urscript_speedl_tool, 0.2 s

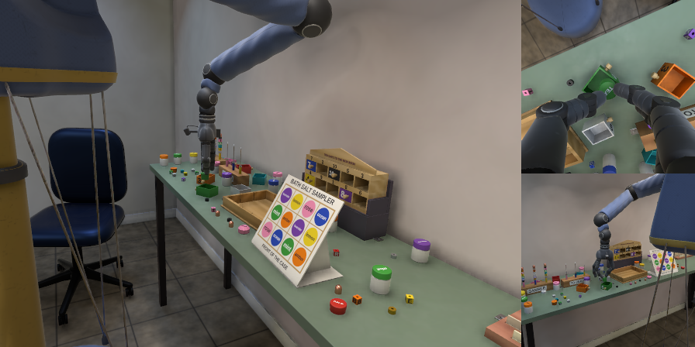R -190 342 1328, 0 100 1, -7 -1 100, 28, tips 0 -14 175, 15 17 178, -15 56 182. Base. Camera 442, 1 26 97, 100 -4 0

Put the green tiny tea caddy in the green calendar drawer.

speedl(in_tool([-0.035, -0.059, 0.013, 0.00, -0.01, -0.02]), a=5)
rq_move(233)
set_thumb([0.000, 0.000, 0.000])
set_index([0.000, 0.000, 0.000])
set_middle([0.000, 0.000, 0.000])
set_base([0.000, 0.000, 0.00])
